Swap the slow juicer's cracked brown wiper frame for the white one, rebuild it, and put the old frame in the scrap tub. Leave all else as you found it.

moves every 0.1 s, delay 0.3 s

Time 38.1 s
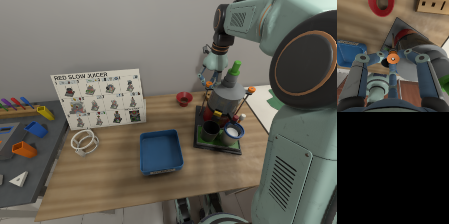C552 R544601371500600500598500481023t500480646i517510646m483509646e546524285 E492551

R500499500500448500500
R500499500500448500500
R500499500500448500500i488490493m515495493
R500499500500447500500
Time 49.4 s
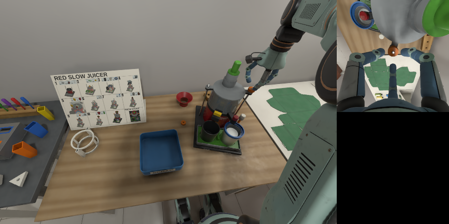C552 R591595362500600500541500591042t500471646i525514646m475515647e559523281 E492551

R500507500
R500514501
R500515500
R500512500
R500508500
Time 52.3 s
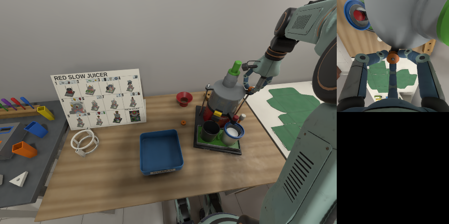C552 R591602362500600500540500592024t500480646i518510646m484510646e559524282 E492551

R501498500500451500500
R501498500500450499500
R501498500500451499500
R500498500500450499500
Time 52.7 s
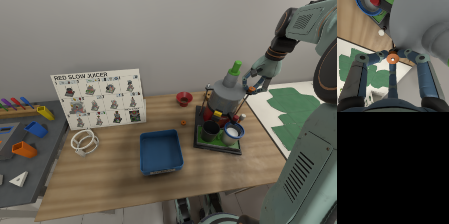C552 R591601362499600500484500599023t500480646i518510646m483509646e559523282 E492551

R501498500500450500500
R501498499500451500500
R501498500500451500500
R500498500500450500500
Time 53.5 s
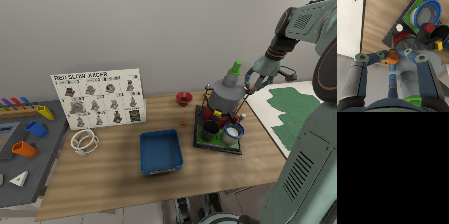C552 R590601362500600500400500493023t500481645i518510646m483509646e559524282 E492551

R500498500500453499500t500508497i490492495m511494495
R500498500500471499500t500503499i497497499m504498499
R500498500500493500500t500499500i501500500m499501500
R501499500500521500500t500497500i503502500m498502500
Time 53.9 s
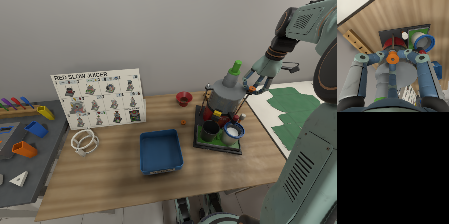C552 R591601362500600500431500428023t500481645i517511645m482509646e559523282 E492551

R500499500500544500500t500496500i504502500m497502500
R500500499500554501500i503502500
R500500500500556501500m498500499
R500500500500556500500t500498500m498501500
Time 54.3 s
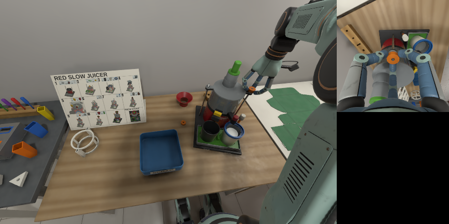C552 R591601362501600500427500432029t500479646i519511646m480512647e559523282 E492551

R500500500500556500500t500498500i502501500
R500501500500556500500t500497500m498502500
R500501500500557501500
R500500500500555501500m499501500
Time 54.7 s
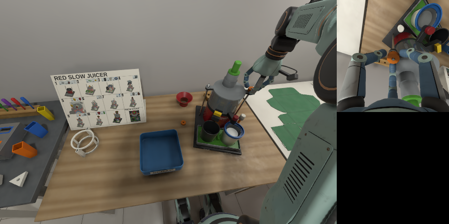C552 R591601362500600500400500508034t500475646i522513646m478512646e559523282 E492551

R500500500500556500500t500499501
R500500500500556500500
R500500500500556501500
R500500500500556501500
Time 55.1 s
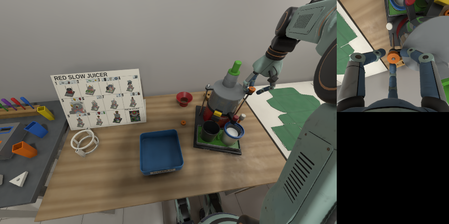C552 R591601362500600500439500579038t500473646i523514646m476514646e559523282 E492551

R500500500500552500500t500506500i496497501m505497501
R500500500500533500500t500513500i491494501m510494501
R500500500500508500500t500513500i490494500m510494500
R500500500500479500500t500504499i497498499m503498499
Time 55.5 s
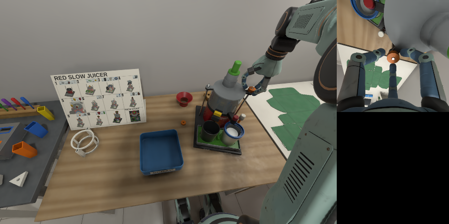C552 R591601362500600500519500598039t500472647i523514646m476514646e559523282 E492551

R500500500500456500500t500504496i495497496m504498496
R500500500500446500500t500508494i489492493m511494493
R500500500500445500500t500512494i485489491m516492491
R500499500500445500500t500511495m515493492
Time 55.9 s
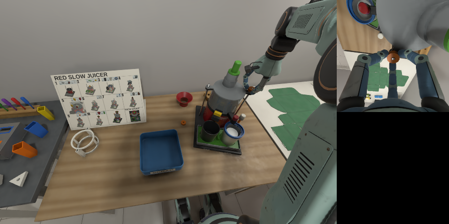C552 R591601362500600500514500599025t500480648i518511648m482510648e559523282 E492551

R500499500500444499500
R500499500500444499500i487490492m515494492
R500498499500444500500
R500499499500444500500i487489492m515495493
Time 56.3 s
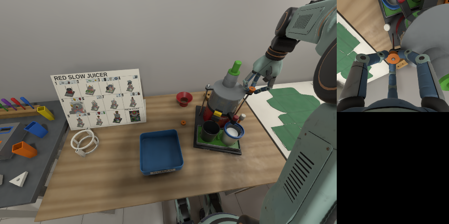C552 R591601362500600500437500578023t500481646i517511646m483509646e559523282 E492551

R500499499500444500500
R500498499500444499500
R500498499500443499500
R500499499500444500500
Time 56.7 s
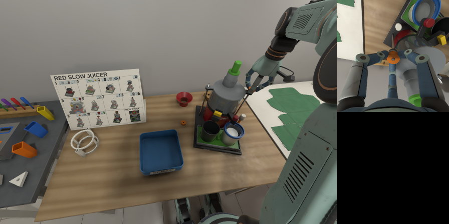C552 R591601362500600500400500505023t500481646i517511646m483509646e559523282 E492551

R501499499500449500500t500508497i490492495m512496495
R501498499500467500500t500503499i497497499m504499499
Rt500499500i501501500m499501500
R501499499500498500500t500497500i503502500m497502500
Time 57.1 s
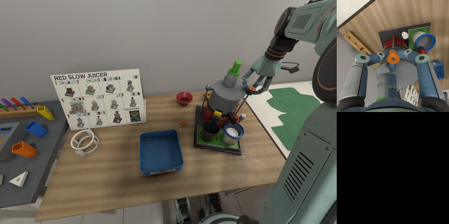C552 R590601362500600500429500429023t500481646i517511646m483509646e559523282 E492551

Rt500495500i504502500m496503500
Rt500494500i505502500m496504500
Rt500495500m496504500
Rm498502500
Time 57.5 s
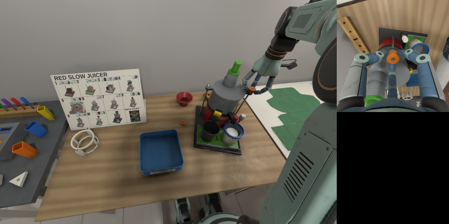C552 R591601362500600500445500417028t500478646i519512646m480510646e559523282 E492551

hold
R500501500
Ri501500500
R500501501
hold
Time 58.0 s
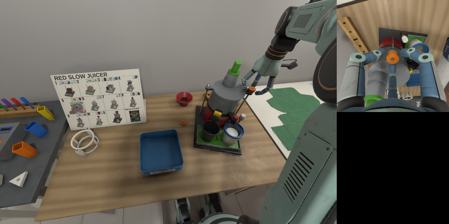C552 R591601362500600500445500417038t500473646i523514646m476513646e559523282 E492551

hold
hold
R500500499500523500500
R500500500500546500500
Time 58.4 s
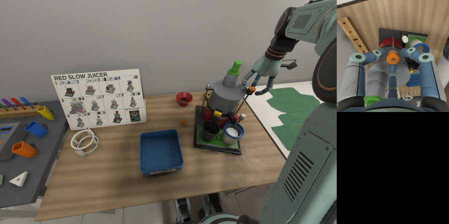C552 R591601362500600500445500417039t500473646i524514646m476513646e559524283 E492551

R500500500500554500500
R500500500500555500500
R500500500500556500500
R500500500500556500500
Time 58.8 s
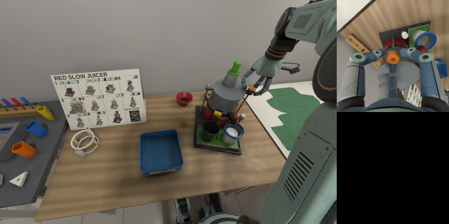C552 R591601362500600500415500448039t500473646i524514646m476513646e559523282 E492551

R500500500500555500500
R500500500500556500500
R500500500500556501500
R500500500500555501500
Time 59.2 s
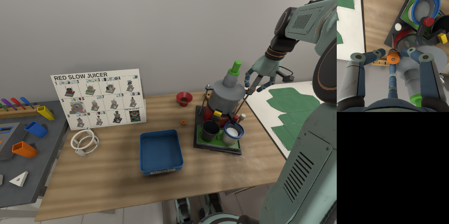C552 R591601362500600500404500529039t500473646i524514646m476513646e559523282 E492551

R500500500500556500500
R500500500500555500500
R500500500500556500500
R500500500500553500500t500505500i496497500m505497500
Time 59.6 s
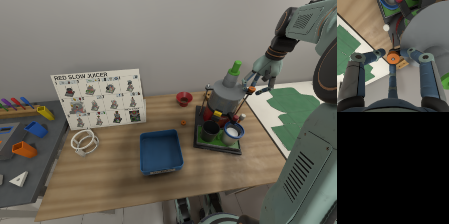C552 R591601362500600500458500591039t500473646i524514646m476513646e559523282 E492551

R500500500500533500500t500511500i490494500m510494500
R500500500500509500500t500511500m510494500
R500500500500479500500t500508500m507496500
R500500500500456500500t500503498i495497497m505497497
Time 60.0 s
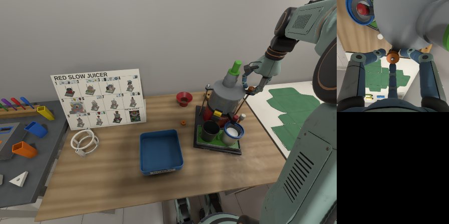C552 R591601362500600500533500594035t500475646i522513646m478512647e559523282 E492551

R500500500500446500500t500508495i489492493m512494493
R500501500500444500500t500511493i485489490m516492490
R500500500500444500500i486490491
R500499500500444500500
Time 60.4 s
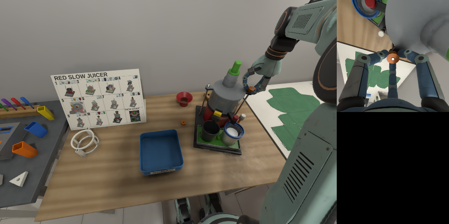C552 R591601362500600500495500600025t500480647i518511647m482510647e559523282 E492551

R500499500500444500500
R500499499500443500500
R501499499500444499500
R501499500500444499500
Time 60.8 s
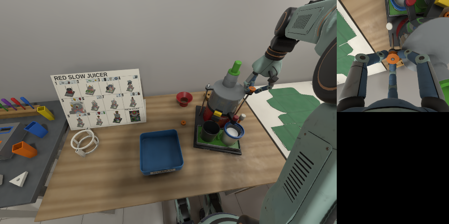C552 R590601362500600500422500562023t500480646i517510646m483509646e559524282 E492551

R500499500500444500500
R501499500500445500500i487489492
R501499500500445500500
R501499500500447500500t500508497i490492495m511494495
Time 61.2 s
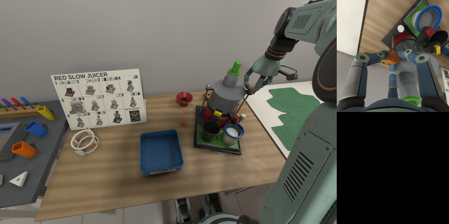C552 R590601362500600500401500483023t500481645i517511646m483509646e559523282 E492551

R501499500501467500500t500503499i497497498m504498498
R501499500501491500500t500499500i501501500m499500500
R501499500500520500500t500497500i503501500m498501500
R500500500500544500500t500495500i504502500m496502500
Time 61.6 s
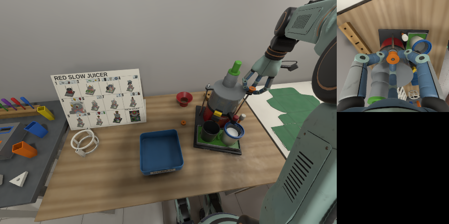C552 R590601362500600499441499420023t500481646i517511646m483510646e559524283 E492551

R500500500500554500500
R500500500500556500500m497502500
R500500500500556500500t500498500i502501500m498502500
R500500500500556500500m498501500
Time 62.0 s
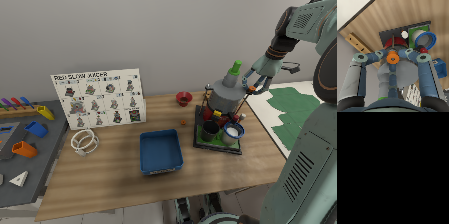C552 R590601362500600500415500448031t500476646i520512646m480512647e559523282 E492551

R500500500500556501500t500498501i502500501
R500500500500555501500
R500500500499556500500
R500500500499555500500
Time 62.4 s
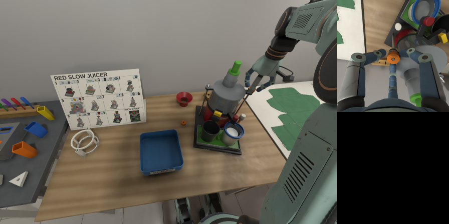C552 R591601362500600500404500529037t500474646i522514646m477513647e559523282 E492551

R500500500500555500500
R500500500501556500500
R500500500501556500500
R500500500500552501500t500507500i494497500m505497500
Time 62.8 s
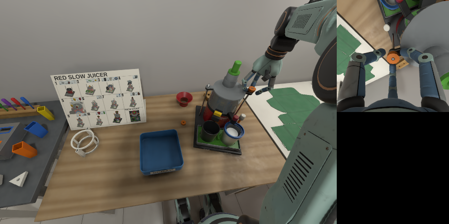C552 R591601362500600500457500590038t500473647i524514647m476513647e559524282 E492551

R500500500500534501500t500513500i489494500m511494500
R500500500500512500500t500513500i489494500
Rt500501499i498499499m501500499
Rt500505496i493496495m504497496
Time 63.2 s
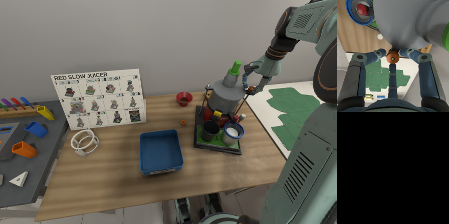C552 R591601362500600500533500594033t500476647i521512647m478512647e559523282 E492551

Rt500509493i487492490m511493492
Rt500509495i489493493m509495495
R500499500500496500500t500508496i490494495m507496496
R500499500500477500500i491495496
